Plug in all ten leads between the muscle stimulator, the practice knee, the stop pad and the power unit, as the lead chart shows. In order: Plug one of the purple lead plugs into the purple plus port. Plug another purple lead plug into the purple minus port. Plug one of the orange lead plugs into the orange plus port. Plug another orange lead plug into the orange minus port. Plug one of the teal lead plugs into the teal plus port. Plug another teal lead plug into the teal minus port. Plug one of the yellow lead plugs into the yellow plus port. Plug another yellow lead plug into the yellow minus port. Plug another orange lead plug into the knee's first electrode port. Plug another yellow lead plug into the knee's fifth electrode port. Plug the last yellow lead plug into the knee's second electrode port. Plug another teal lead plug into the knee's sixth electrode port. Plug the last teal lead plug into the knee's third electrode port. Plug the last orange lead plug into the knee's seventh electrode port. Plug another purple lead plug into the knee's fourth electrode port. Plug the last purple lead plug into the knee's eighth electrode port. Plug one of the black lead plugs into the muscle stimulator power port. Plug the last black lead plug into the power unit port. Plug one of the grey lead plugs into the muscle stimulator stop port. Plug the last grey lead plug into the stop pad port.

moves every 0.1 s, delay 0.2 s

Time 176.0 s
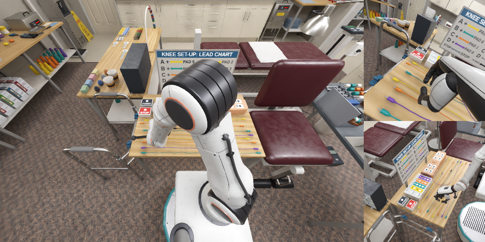C554 R452691359480598507495492600002t524550655i525584657m509561605r486557593l469555584e506540291 E500554

R488510479496502511500
R487514477497502511500
R489521480497502509500
R491526485498501507500
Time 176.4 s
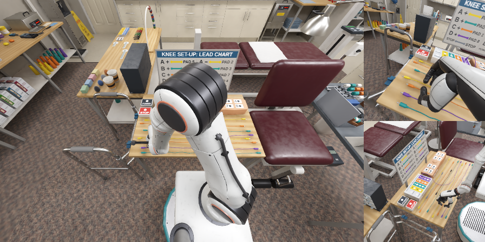C554 R445695348462593502500498600002t524550655i525584657m509561605r486557593l469555584e503541291 E500554

R496525492
R499519496
R501510499
hold
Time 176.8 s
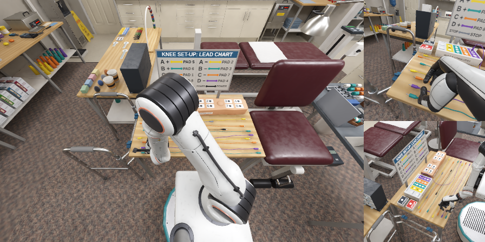C554 R441706343455589501502500600002t524550655i525584657m509561605r486557593l469555584e493549295 E500554

R501500500
hold
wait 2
R497507504500498500500
R493514508500496500500
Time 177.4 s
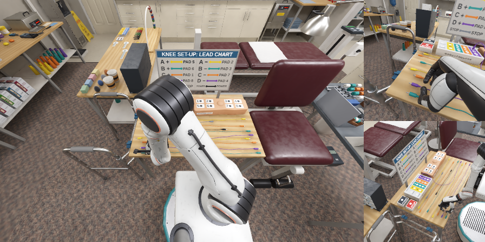C554 R441708343455589501502500600002t524550655i525584657m509561605r486557593l469555584e490551297 E500554

R492517508500494500500
R495516506500494501500
R498514503500496501500
R500510501
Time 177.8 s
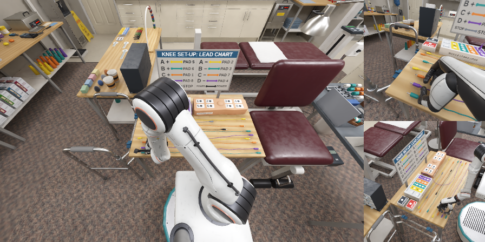C554 R438713345455589498496500600002t524550655i525584657m509561605r486557593l469555584e488556301 E500554

R501505499
R501503499t500499500
hold
hold
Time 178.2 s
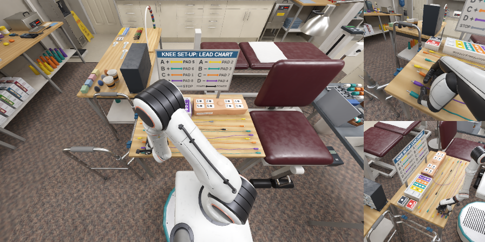C554 R437717346454589496492500600001t525550654i525584657m509561605r486557593l469555584e486560305 E500554

hold
Rt499504501i500496501
hold
Ri501496501
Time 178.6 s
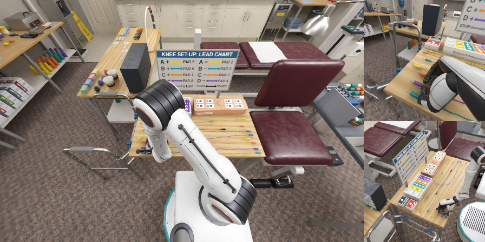C554 R437717346454589497492500600002t525550654i525584656m509561605r486557593l469555584e486560305 E500554

Rt500503500i501495500
Rt499503500i500495500
Ri500495500
Rt499503501i500495500
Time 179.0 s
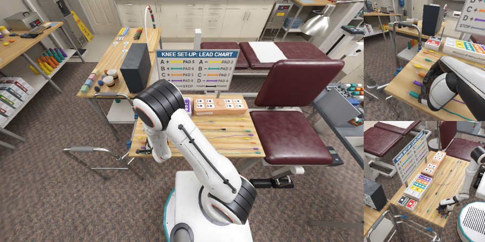C554 R437717346455589497492500600000t525553654i526579657m509562605r486557593l469555584e486560305 E500554

Rt500502499i501496498m500500499l501501500
Rt500503499m500500497r500500498l501501498
Rt500504498i501496497m500500496r500500497
R506501499i501495498m500500496r500500496l500501497
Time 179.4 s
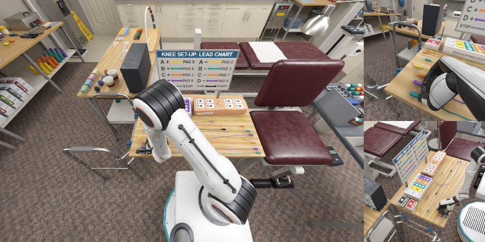C554 R437717346455589496492500600000t525555654i526575657m509561605r486557593l470555584e486560305 E500554

R512498499
R517497499t500506498i501494497m500500497r499501497l500500498
R518498500
R514499500t500507497i501493496m500500497r500501497l500500498
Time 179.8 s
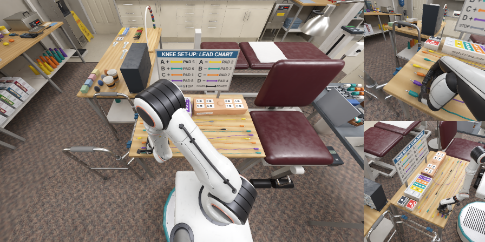C554 R440717345455589496492500600000t525555654i527574657m509562601r486557590l470557581e487560306 E500554

Rt500508497m500500496r500501496l501501497
Ri501492496m500500496l501501497
Rt501509496m500500496r500501496l501501497
Ri502491495m500500496r500501496l500501497
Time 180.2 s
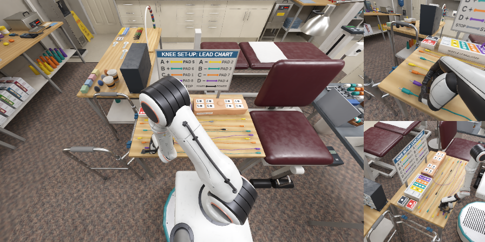C554 R444717345454589496492500600000t525555654i527574657m509562597r486558586l469557579e489559307 E500554

Rm500501496l500501497
Rr499501497l500501497
Rt501509496m500502498r499502498l500501498
hold
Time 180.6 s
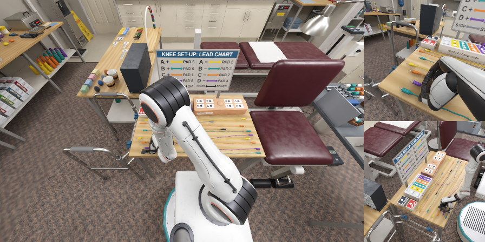C554 R444717345455589496492500600000t525556654i527574657m510562593r486559582l469558575e489559307 E500554

hold
hold
Rt501506498i501494497
Rt500501500i500499500
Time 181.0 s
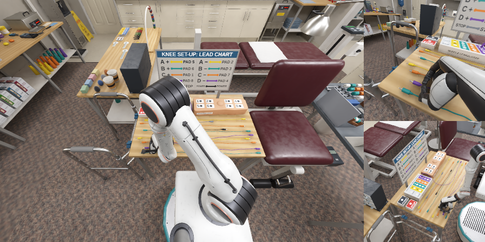C554 R444717345455589496492500600000t525556655i527574657m510564590r485561580l469559573e489559307 E500554

Rt500499500i500501500
Rt500498500i500502500
Rt500495499i499507499m500499504r500499502l500499502
Rt500493500i499509500m500498509r500500505l500500504
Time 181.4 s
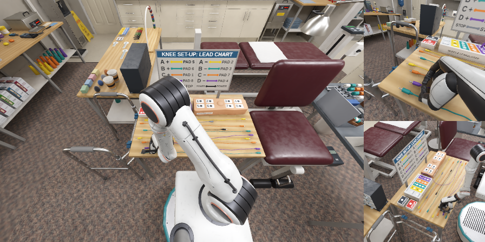C554 R444717345455589496492500600000t525555655i527574658m510564590r485561580l469559573e489559307 E500554

Rt500496500i499507500m499498511r500499506l500499506
Rm499499510r500499504l502496506
Rr501496506l502496505
Rr500498507l501498504
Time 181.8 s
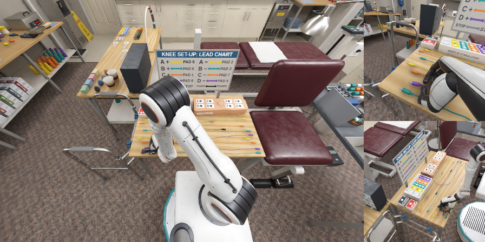C554 R444717345455589496492500600002t525549655i526583657m509562598r485560584l468559576e489559307 E500554

Rm500500502r500498505
Rr500500503l500500502
R499499500r500500502l501500502
R492499500
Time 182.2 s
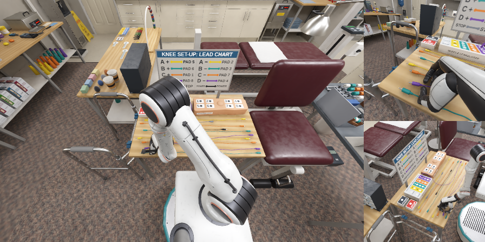C554 R444717345455589496492500600002t524549655i526584657m509562604r486557591l470555582e489559307 E500554

R486499499
R484499499
R487500500
R493502500
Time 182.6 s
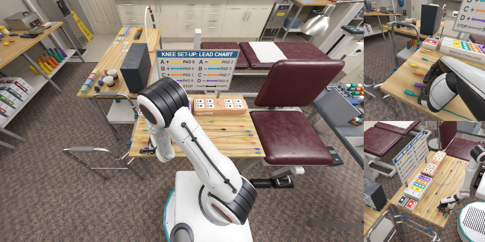C554 R442717346454589496492500600002t524549655i526584657m509561605r486557594l470555584e487559306 E500554

R499503499
hold
Ri499500500
hold
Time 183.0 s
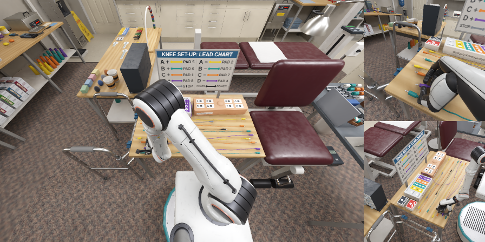C554 R437717346455589496492500600001t525550654i526584657m509561605r486557594l470555584e486560305 E500554

Rt499499501
hold
hold
Rt500504501i501495500
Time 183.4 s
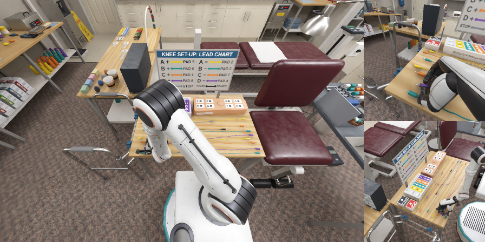C554 R437717346455589496492500600001t525550654i525584656m509561605r486557594l470555584e486560305 E500554

hold
hold
Rt499500500i500499500
R501503500t499502498i500497498m500500498r500500497l500501498
Rt499503498i500496498m500500495r500500496l501500496
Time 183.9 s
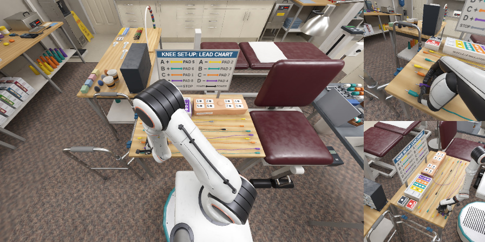C554 R437717346455589496492500600000t525552655i526581657m509561605r486557594l470555584e486560305 E500554

Rr500500496l501501496
Rm500500495r500500496l501501496
Rm500500496r500500496l501501496
Rm500500496r500500496
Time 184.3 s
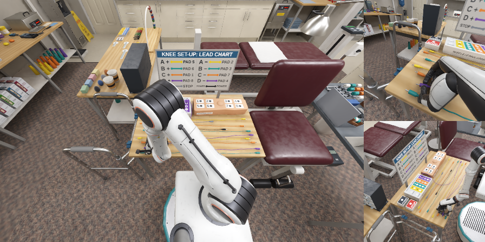C554 R437717346455589496492500600000t525552654i526580656m509561601r486557590l470556581e486560305 E500554

Rm500500496r500501496l500501497
R502498500t500508497i501492496m500501497
R502491500t501515494i503486493m500501497r499502498
R502480501500500499500t502516493i503485492m500501497r499501498l500501498
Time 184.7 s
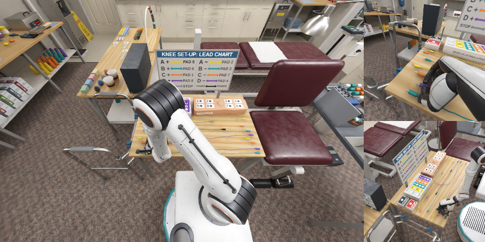C554 R437717346455589496492500600000t525552654i526580656m509562596r486557585l470557577e486560305 E500554

R503471502501500498500t501512495i502490495m500501496r500501497l500501497
R505466505502499496500t501509496i501492496r500501496
R507467507502498492500t501511495i502490495m500501497l500501498
R508471509503498491500t501513494i502488494r499502498
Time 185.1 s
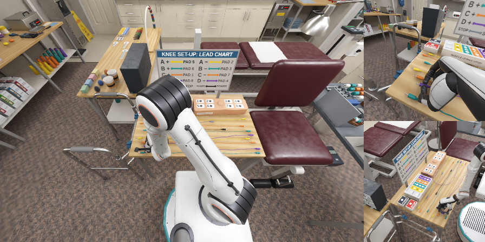C554 R438712346456590497492500600000t525553654i526579656m509563592r486559583l469558575e491553301 E500554

R508476509503498491500t502515492i503486492
R509482509503498490500t502517491i503485491
R508484510503498490500t502519490i503483490
R509486510502498491500
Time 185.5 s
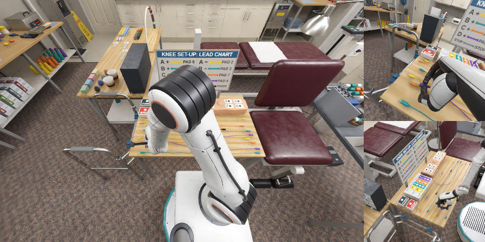C554 R442698350467594500490497599000t525553654i526579656m509564589r486560580l469559572e500543293 E500554

R510487511503498491500i502482489
R511489511503498491500t501517491i499483490r500501499
R511488513503498490500t502515493i500486492
R512489515503498489500t502513494i502487493
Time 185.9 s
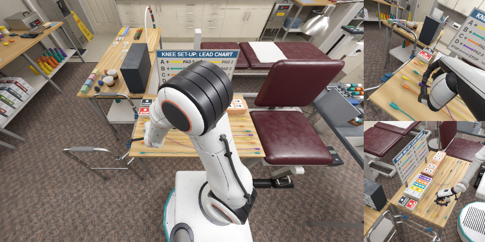C554 R446692355480598503486494599000t525554654i529579656m509564589r485561580l469559572e505540290 E500554

R514489516504498489500t502510495i500490494
R517490518504498488500t502512494i501488494
R519490521505497486500t503515492i503486492
R520491523505497484500t503517491i503485491
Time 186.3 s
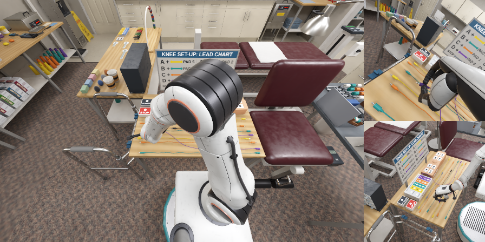C554 R452687361495600507482492598000t524554655i526578656m509564589r486561579l469559572e508538289 E500554

R522491525506497483500t503518490i504483490
R523493526506497482500t503519489i504482489
R524494527506496482500
R524495527506496482500
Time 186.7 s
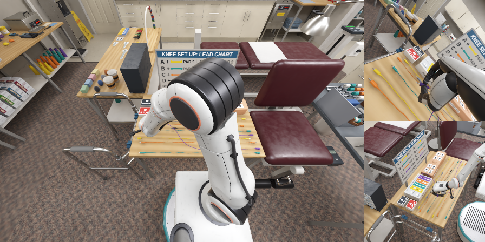C554 R462683372517597514476490596000t525554655i526578656m509564589r486561579l469559572e508539290 E500554

R524496526506497482500
R523496526507497483500
R523497527507496483500
R524499527506496482500
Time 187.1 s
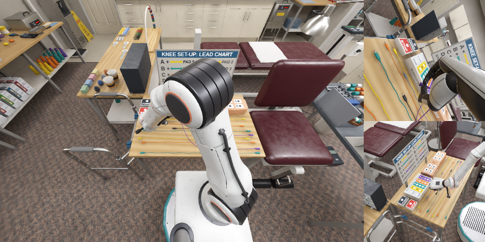C554 R473680384541588523468491594000t525554655i526578656m509564589r486561579l469559572e506542295 E500554

R524500527506496482500
R524501526507496482500
R524501526507496483500
R524502527507496483500
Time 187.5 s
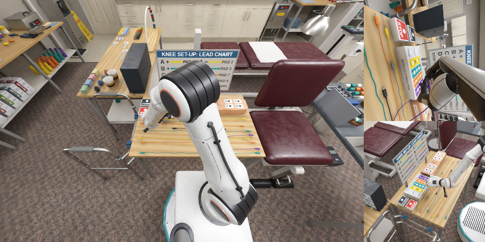C554 R483679395559575531461492592000t525554655i526578656m509564589r486561579l469559572e502547302 E500554

R524503527507496483500
R526506529506496483500
R529509530506496484500
R528512527505497488500
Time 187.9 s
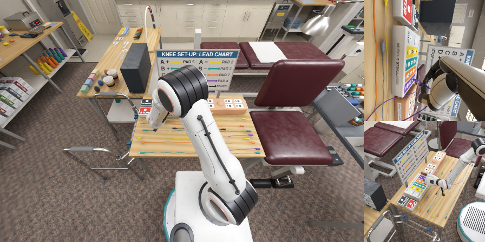C554 R496679409575552541454496589000t525554655i526578656m509564589r486561579l469559572e499555311 E500554

R523514520503498494500
R517513513502498497500
R511511507
R506507503
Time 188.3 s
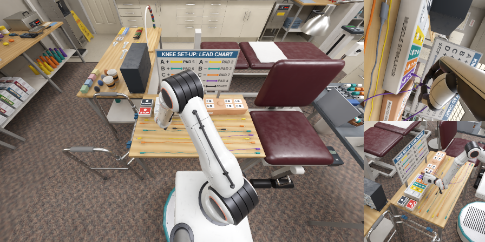C554 R506683420581536546451500587000t525554655i526578656m509564589r486561579l469559572e500564322 E500554

R503502501t503515492i503486492
Rt502511495i502490495m500501499r500501498l500501499
Rt502508496i502492496r500501499
Ri501492496
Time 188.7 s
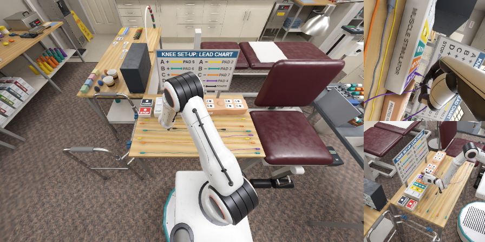C554 R511687423581534547450500587000t525554655i526578656m509564589r486561579l469559572e501568325 E500554

Rm500500501l501499501
hold
hold
hold
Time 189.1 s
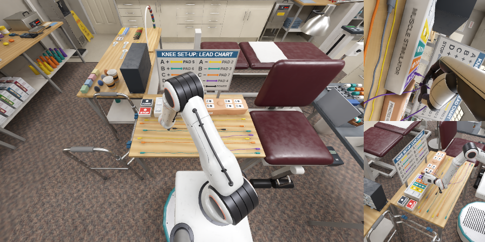C554 R510687423581534547450500586000t525553655i526578656m509565588r486562578l468560571e501568325 E500554

R501504499
R501510499501500501500
R501511499
R500509499501500500500
R500507498m500499500r500500501
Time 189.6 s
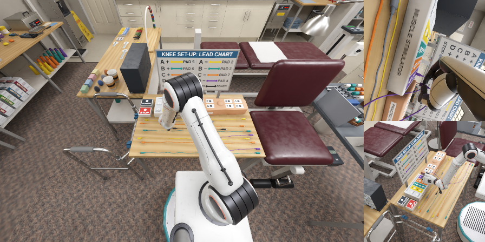C554 R510689423581535547450499586000t525553655i526578656m509565589r486562579l469559572e500569326 E500554

R501506499
R501505499
R501506499
hold
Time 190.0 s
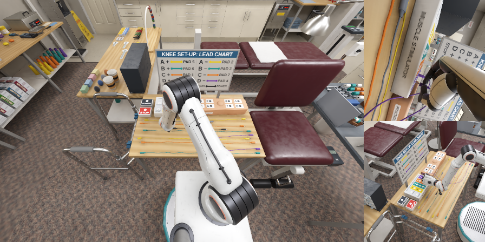C554 R510693423581534548450498587000t525553655i526578656m509564589r486562579l469559572e499572328 E500554

R501501499
Rt502511495i502490495
Rt502513493i502488493
Rt502516492i503485492
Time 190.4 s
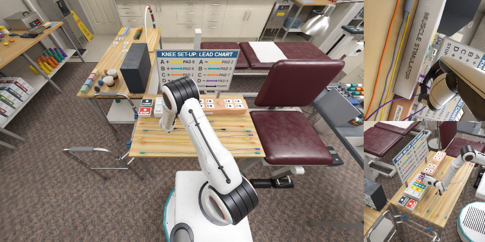C554 R510695423581534548450498586000t525553655i526578656m509564589r486562580l469559572e498574328 E500554

R501501498t503518490i504484490
R501502498t503520490i504482489
R501503498
R502503499
R502503499
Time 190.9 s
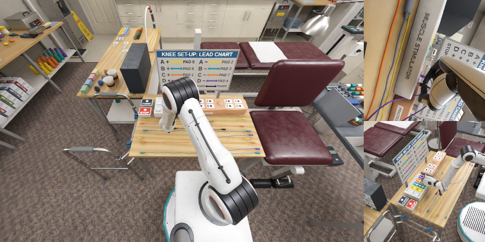C554 R510695423581534548450498586000t524554655i526578657m509564589r486562580l469559572e498574328 E500554

hold
R501501498
hold
hold
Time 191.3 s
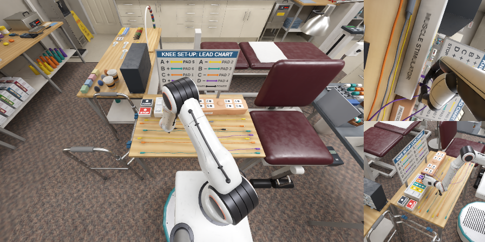C554 R510696423581534548450498586000t524554655i526579657m509564589r486562580l469559572e498575329 E500554

Rt503515493i503486492
Rt501505498i501495498
Rt500499500i500501500
Rt500499500
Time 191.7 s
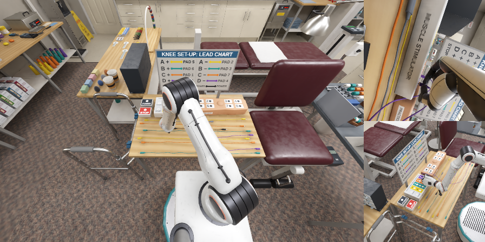C554 R510696423581534548450498586000t524554655i526579657m509564589r486562580l469559572e498575329 E500554

Rt500498500i499502500
Rt500497500i499502500
Rt500494500i499506500m500499503r500499502l500499502
Rt500496500m500499508r500500505
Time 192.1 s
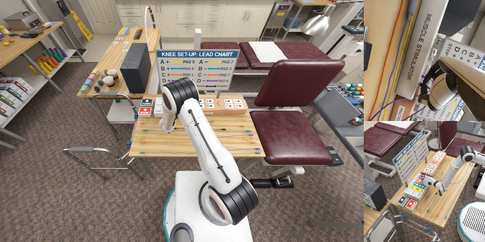C554 R510696423581534548450498586000t524552655i526580657m509564589r486562580l469559572e498575329 E500554

Rm500497510r500498506l501497507
R501499499i500501500m500498510r500497509l501499504
R501498499m500500508r500497507l501498508
R502493501500500502500r499500504
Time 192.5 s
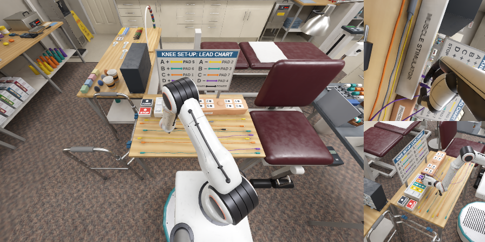C554 R510696423581534548450498586005t524548655i525586657m509561597r486560585l469557577e498575329 E500554

R502487503501499504500m500501503r500500503l501499505
R502485502501499505500m499500502
R501487500501500504500r500499502l501500502
R501492499500500502500r500499502
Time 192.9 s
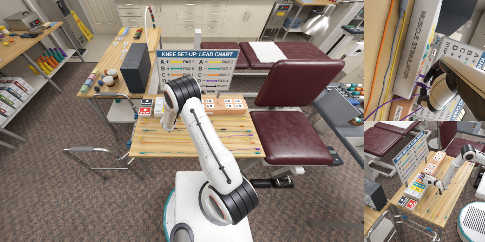C554 R511693424579537549449496586005t524548655i525586657m509562604r486558592l470556583e500572328 E500554

R500496499500500501500
hold
R501499500
Rt500503500i500497500
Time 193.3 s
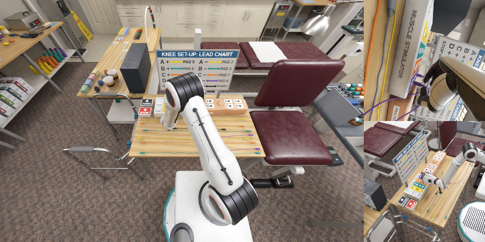C554 R511691424578539549449494586005t524548655i525586657m508561605r486557594l470556585e501569326 E500554

R501499499t500505500i500494500
hold
R501498499t501504499i501494499
Rt500503499i501494499m500501501
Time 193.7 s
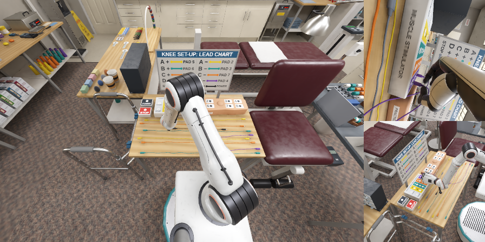C554 R511691424578539549449494586000t524551655i525583657m509561605r486557594l470556585e501569326 E500554

Rt500503500i501494500
Rt500503500i501495500
Rt500503500i501496500
Rt500502498i500496497r500500499
